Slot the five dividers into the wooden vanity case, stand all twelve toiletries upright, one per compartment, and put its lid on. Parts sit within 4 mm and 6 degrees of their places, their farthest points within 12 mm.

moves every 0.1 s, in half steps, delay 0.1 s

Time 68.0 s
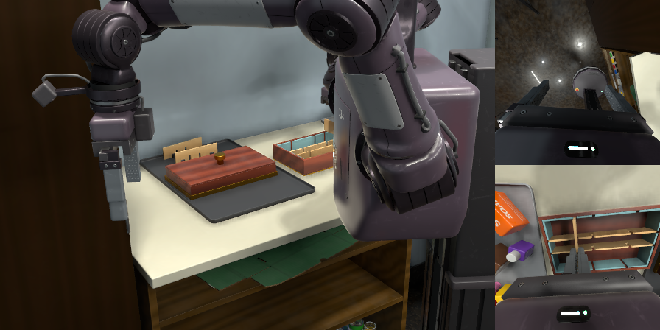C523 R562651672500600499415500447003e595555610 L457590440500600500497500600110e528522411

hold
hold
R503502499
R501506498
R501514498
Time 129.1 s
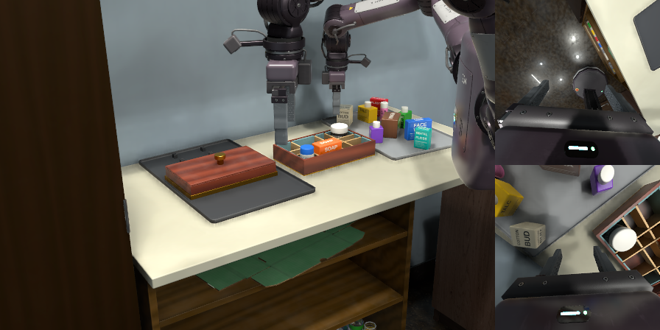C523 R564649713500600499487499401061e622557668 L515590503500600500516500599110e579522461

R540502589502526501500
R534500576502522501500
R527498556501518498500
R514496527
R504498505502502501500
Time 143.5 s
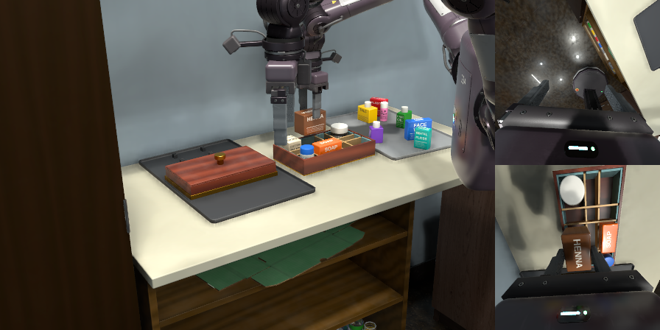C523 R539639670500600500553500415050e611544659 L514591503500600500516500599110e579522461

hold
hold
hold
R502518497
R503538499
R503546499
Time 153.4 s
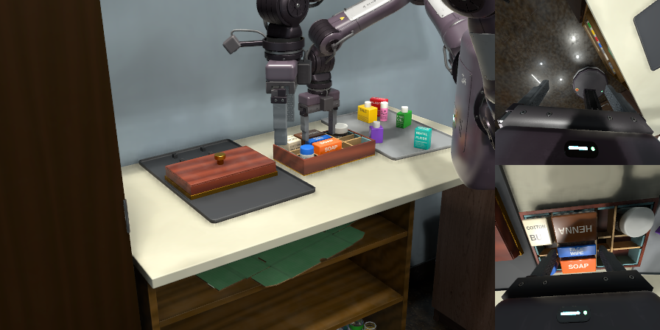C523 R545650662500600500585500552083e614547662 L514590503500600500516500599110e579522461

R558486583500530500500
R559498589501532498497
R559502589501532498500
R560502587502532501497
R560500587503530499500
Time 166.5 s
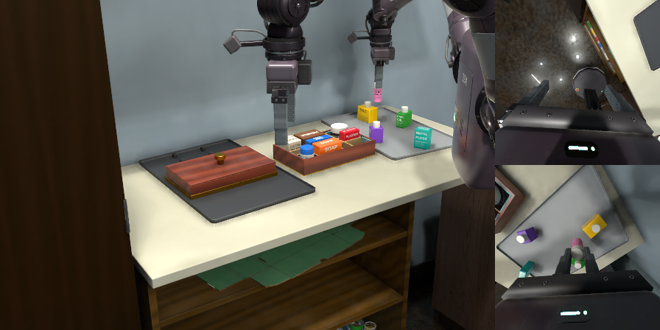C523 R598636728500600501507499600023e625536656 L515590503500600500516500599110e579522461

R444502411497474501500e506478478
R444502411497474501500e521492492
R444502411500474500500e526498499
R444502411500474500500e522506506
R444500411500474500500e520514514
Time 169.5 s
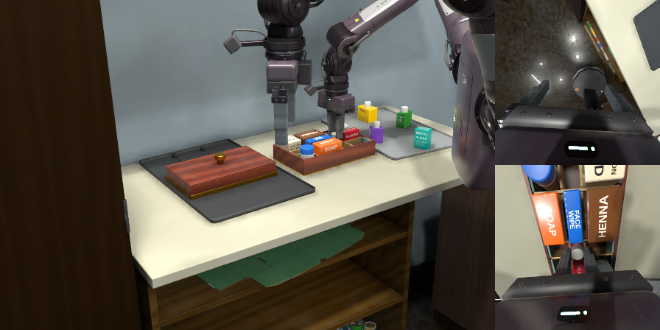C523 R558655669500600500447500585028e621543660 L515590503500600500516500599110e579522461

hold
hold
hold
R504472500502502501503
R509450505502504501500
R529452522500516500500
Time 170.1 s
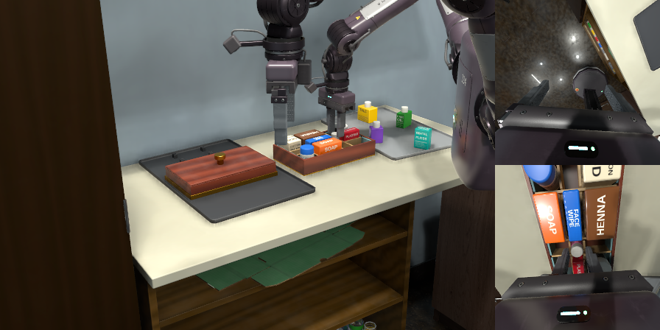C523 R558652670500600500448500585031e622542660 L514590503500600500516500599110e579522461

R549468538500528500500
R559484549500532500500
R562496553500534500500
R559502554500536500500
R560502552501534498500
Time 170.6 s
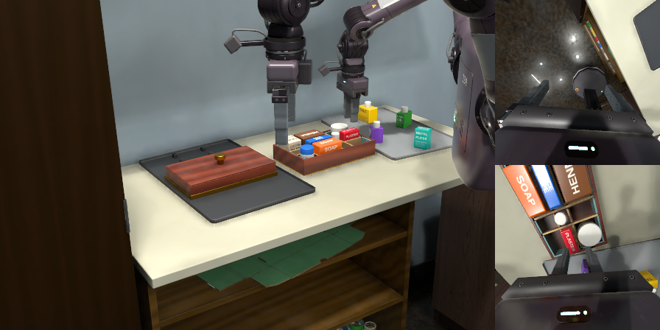C523 R572646682499600500473500596031e635540659 L515590503500600500516500599110e579522461

R560500552501534498500
R560498552500534500500
R562500553500534500500
R563500551501536498500
R561500550501536498500
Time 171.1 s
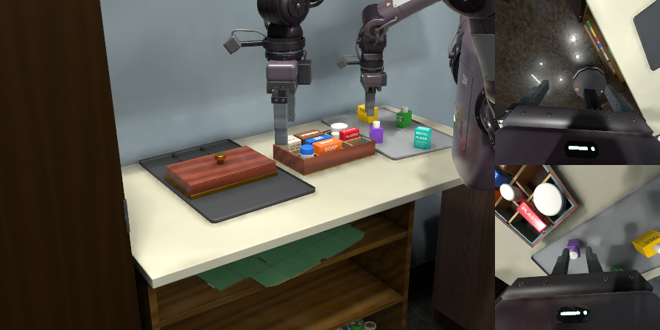C523 R588647697500600500506500600031e644541659 L515590503500600500516500599110e579522461

R560500552500534500500
R560500552502534501500
R560500552502534501500
R561500550500534500500
R560500552501534498500
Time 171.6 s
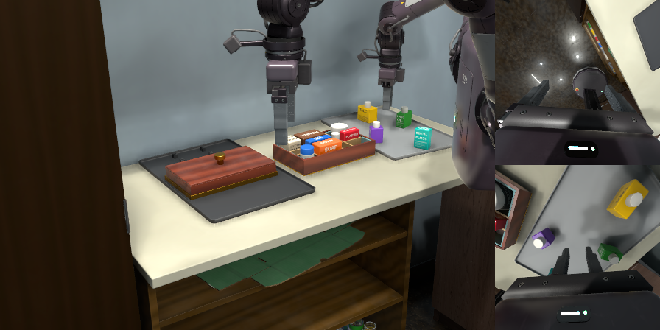C523 R605648712499600500539500592031e648543658 L515590503500600500516500599110e579522461

R560500552501534498500
R558500548500532500500
R548500540500528500500
R535500530503520499500
R520498514503510499500
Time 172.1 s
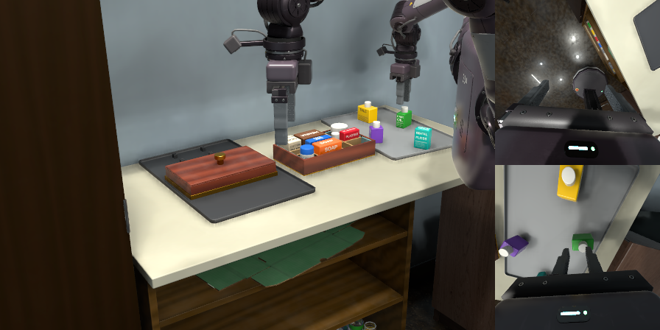C523 R620648726500600500565500576031e649547661 L515590503500600500516500599110e579522461

hold
R502496497500500500500
hold
hold
R501512498
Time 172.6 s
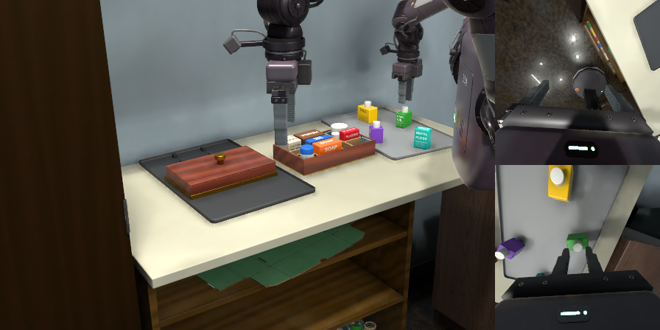C523 R621648727500600500566500575031e649547661 L515590503500600500516500599110e579522461

R501524498500502500500
R502526497
R502522497502500501497
R502516497
R504508498500500500500
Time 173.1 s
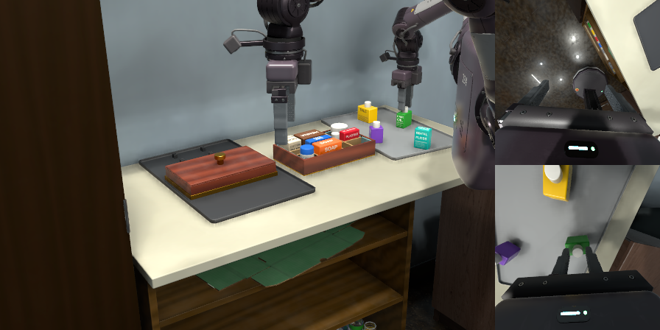C523 R621654727500600500567500574031e649550663 L515590503500600500516500599110e579522461

R501502498
hold
R501498498500500500497
hold
R502498497500500500497
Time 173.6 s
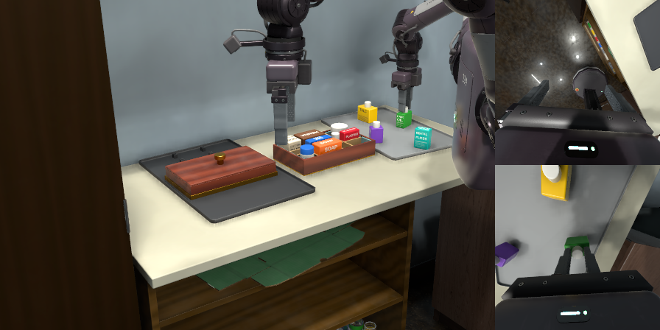C523 R621655727500600500567500574025e649551663 L515590503500600500516500599110e579522461

hold
R502498497500500500497
hold
hold
R501470498502500501497
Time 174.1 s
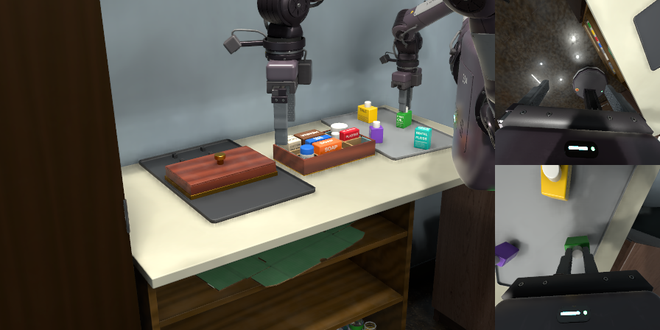C523 R621655727500600500567500574020e649551663 L515590503500600500516500599110e579522461

R501438498
R499416495500498500500
R491410488500494500500
R469432474500482500500
R446464458500470500500
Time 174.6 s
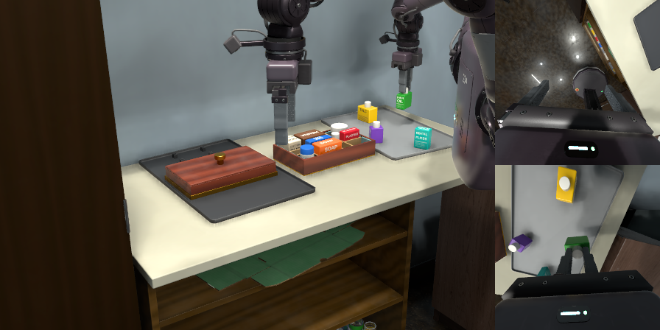C523 R619637726500600501564499577020e649543658 L515590503500600500516500599110e579522461

R434486451500464500500
R432496450500462500500
R431502448498462499500
R431500448500462500500
R430500449499462502500
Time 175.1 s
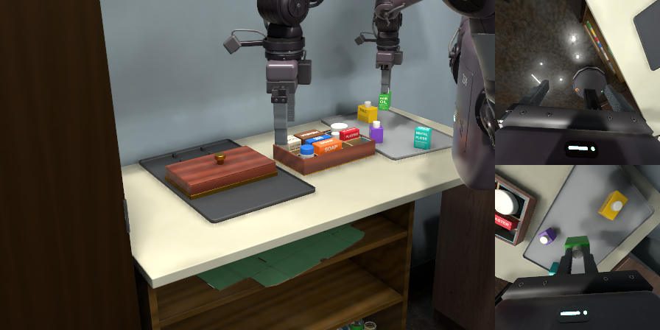C523 R598635711501600500530499595020e644536655 L515590503500600500516500599110e579522461

R431500448499462502500e478500506
R433500449500462500500
R432500450500462500500
R431500448499464502500
R431500448499464502500
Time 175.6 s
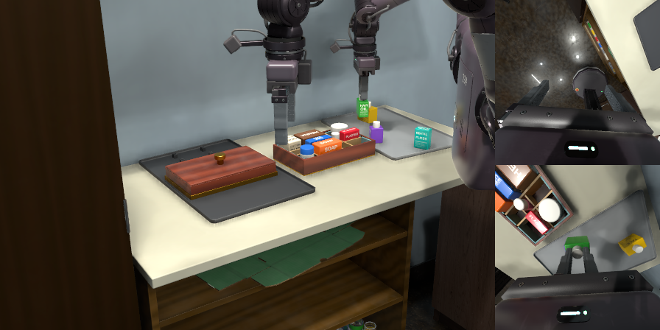C523 R578636697500600500494500600020e636535655 L515590503500600500516500599110e579522461

R433500449500462500500
R432500450500462500500
R432500450499462502500
R435500450499464502500e456510507
R447500457500470500500e463512508
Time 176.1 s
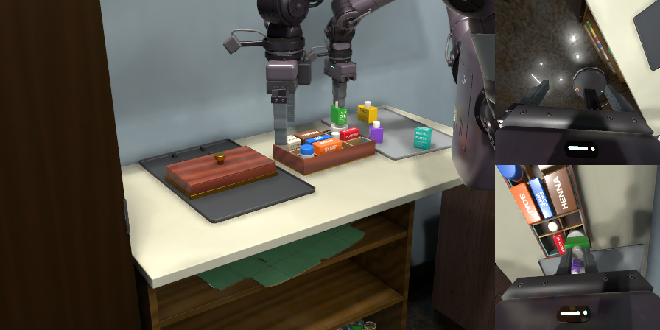C523 R561637685500600500461500592020e626534654 L515590503500600500516500599110e579522461

R460500469502478501500
R475498480501486503500
R488496488499492502500e487506502
R497496493e492508505
hold
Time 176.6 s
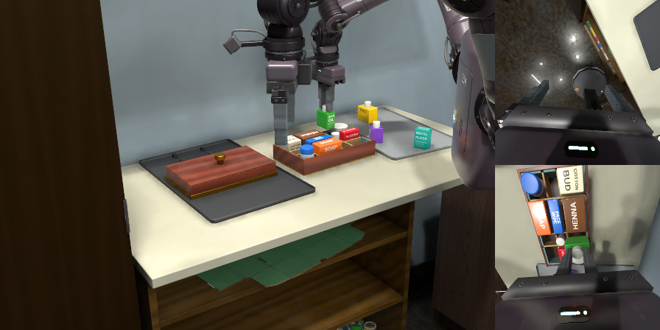C523 R552637679500600500447500585020e620536655 L515590503500600500516500599110e579522461

hold
hold
R503520499
R504540500
R505548499
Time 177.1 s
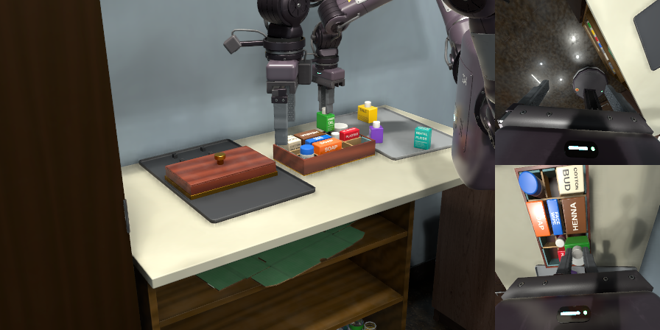C523 R552640679500600500447500585020e619537656 L515590503500600500516500599110e579522461

R504548498
R502548497
R502544497
R501528498
R501510498500500500505
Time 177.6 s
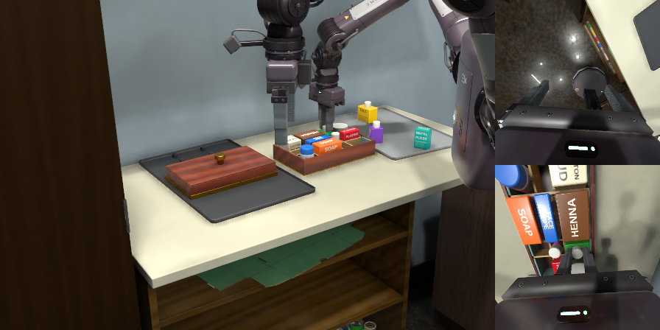C523 R552654679500600500447500585020e615543660 L515590503500600500516500599110e579522461

R501500498
hold
hold
hold
hold
R506472501502500501506
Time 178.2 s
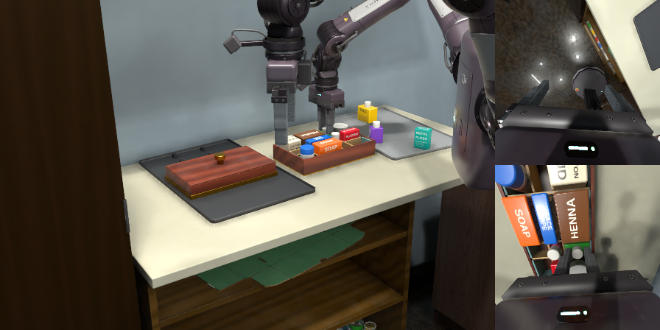C523 R552654679500600500447500585025e615544660 L515590503500600500516500599110e579522461

R512450512
R529456538
R548476568
R558492583498498499500
R559500589
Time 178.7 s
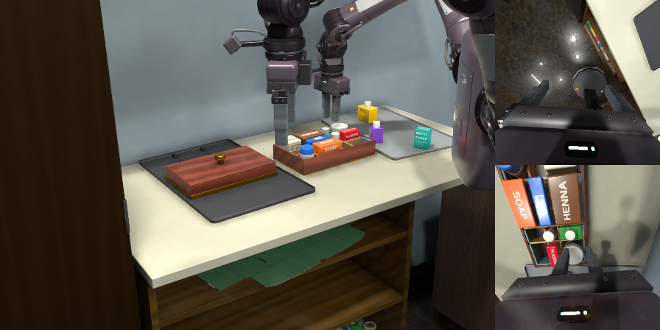C523 R558646688500600500447499585031e621541659 L515590502500600500516500599110e579522461

R558502586
R559500584
R559500584
R559500584
R558502586502498501500
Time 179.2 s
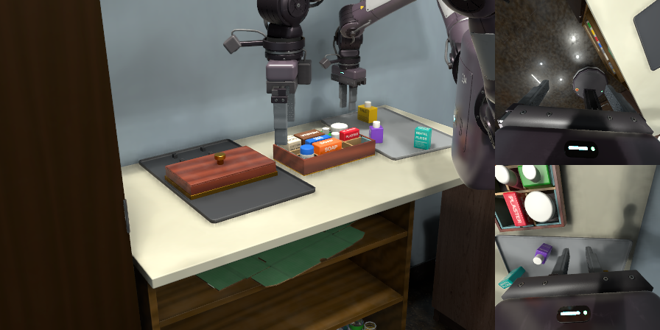C523 R574647712500600499446501584031e624543661 L515590503500600500516500599110e579522461

R558502586
R559502584
R556500582
R546500567
R536498549
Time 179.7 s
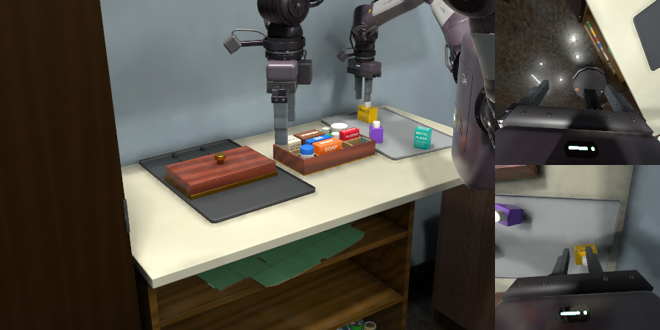C523 R590648737500600499446500584031e620552666 L515590503500600500516500599110e579522461

R521498524
R507498504
hold
hold
hold
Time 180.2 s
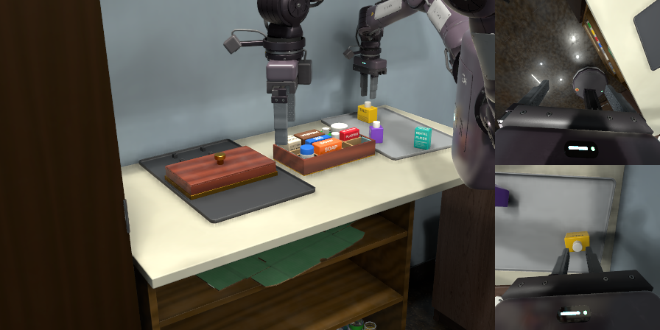C523 R594648744500600500446500584031e619556668 L515590503500600500516500599110e579522461

hold
R502510497
R502522497
R502524497
R503522499501500498497
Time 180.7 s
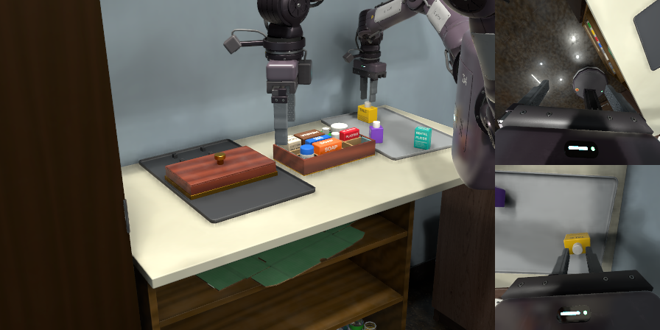C523 R594652744500600500446500584031e619558668 L515590503500600500516500599110e579522461

R504516498
R502508497
hold
R502498497499500502497
hold
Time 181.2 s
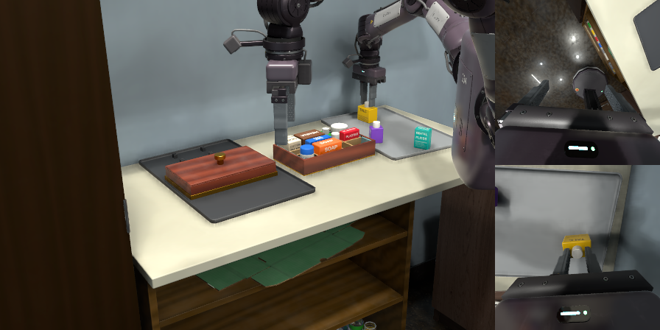C523 R594655744500600500446500584025e618560669 L515590503500600500516500599110e579522461

R502498497500500500497
hold
R502496497502500501497
hold
R502498497500500500497
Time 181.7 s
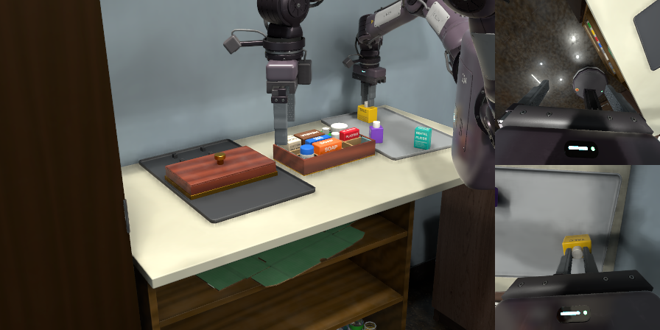C523 R594655744500600500446500584020e618560669 L515590503500600500516500599110e579522461

hold
hold
R502468497
R502438497
R500416493500502500500
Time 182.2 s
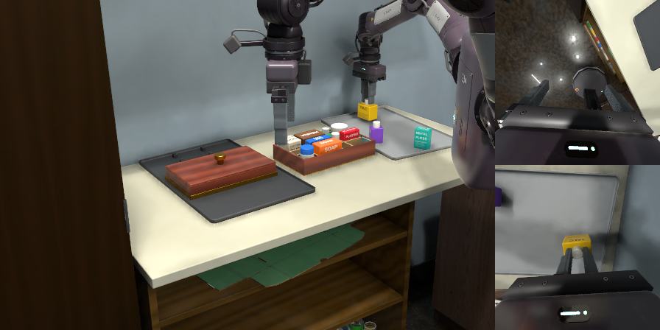C523 R594651744500600500446500584020e618559668 L515590503500600500516500599110e579522461

R500412484500508500500
R494432464500520500500e510460483
R489462444500530500500e524464484
R487484436500536500500e531470486
R487496436500538500500e536480491
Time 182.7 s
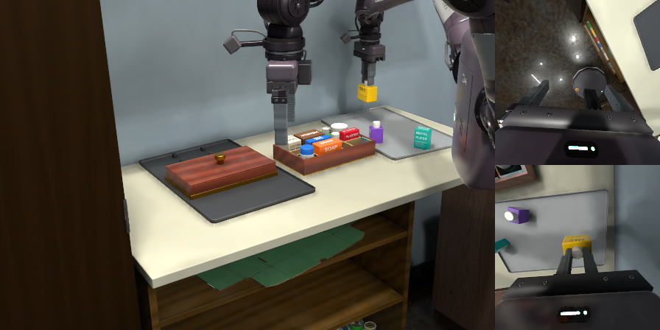C523 R592635735500600500461499592020e622546663 L515591503500600500516500599110e579522461

R485500435500538500500e535488495
R486500434498538499500e535494495
R484500433498536499500
R483500434500536500500
R485498435500538500500
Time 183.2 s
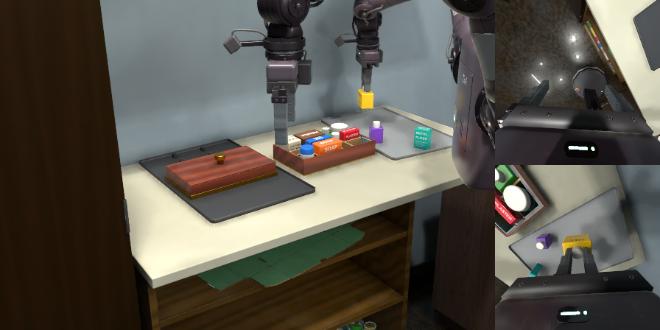C523 R587635718500600500497500600020e634542661 L515590503500600500516500599110e579522461

R486498434500538500500
R486500434500538500500
R485500435499538502500
R485500435499538502500
R485500435500536500500
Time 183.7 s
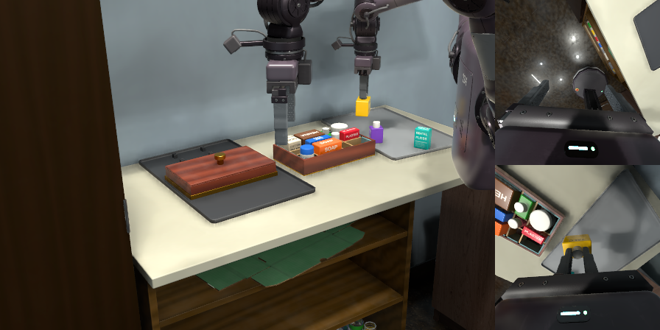C523 R582636700500600500533500594020e643543660 L515590503500600500516500599110e579522461

R487500436498536499500
R485500435500538500500e502502501
R485500435500538500500e499492495
R485498435500538500500e498498499
R486498434500538500500e496502502
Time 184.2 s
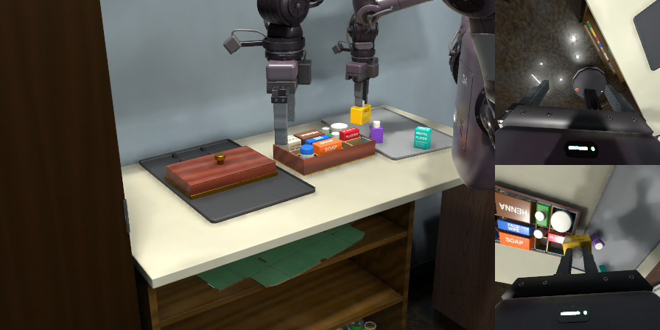C523 R578636683500600501564499577020e646544660 L515591503500600500516500599110e579522461

R486500438499536502500e492492498
R489500447499530502500e489492498
R492500458500524500500e491502504
R496500472500516500500
R498498485497508501500
